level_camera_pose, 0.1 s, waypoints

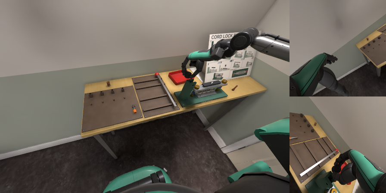R 226 312 408, -1 100 1, -63 -1 78, 20, tips 15 29 124, 24 63 125, 6 65 125, -10 43 56, -22 42 51. L -421 110 83, 0 100 0, 31 0 -95, 96, tips 15 12 123, 21 -106 124, 4 -106 125, -13 -107 122, -28 -104 102. Base. Head -18 42. Camera 480, 4 77 64, 100 -5 0
R557578352499600501437499578020t500500500i500500500m500500500r500500500l500500500 L395527271500600500531500405096t500500500i500500500m500500500r500500500l500500500 B500500500 E500500

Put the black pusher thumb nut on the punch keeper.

R570578354499600501434499575006t501513497i499493498m500494498r500499500 B500500499 E500499
